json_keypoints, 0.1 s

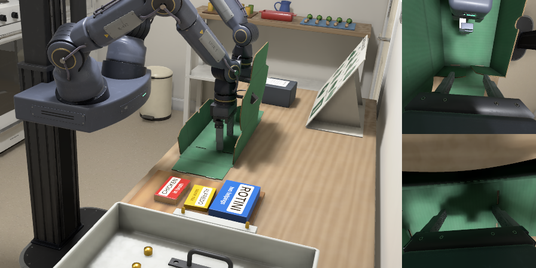R 498 -40 15, 7 0 -100, 0 -100 0, 109. L 485 126 91, -6 0 -100, -100 4 6, 68. Base. Camera 824 -1417 644, -26 88 -40, 95 31 6
{"right": {"points": [489.9, -40.1, 135.0, 498.1, 24.3, 15.2, 497.5, -105.1, 15.4]}, "left": {"points": [491.8, 126.1, 210.3, 440.9, 128.0, 93.2, 528.4, 124.5, 87.9]}, "base": [0.0, 0.0, 0.000]}

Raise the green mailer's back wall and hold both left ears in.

{"right": {"points": [489.6, -39.5, 124.2, 498.9, 22.5, 3.0, 496.8, -107.5, 6.1]}, "left": {"points": [492.1, 126.7, 201.2, 454.3, 128.1, 82.4, 522.1, 125.4, 80.2]}}
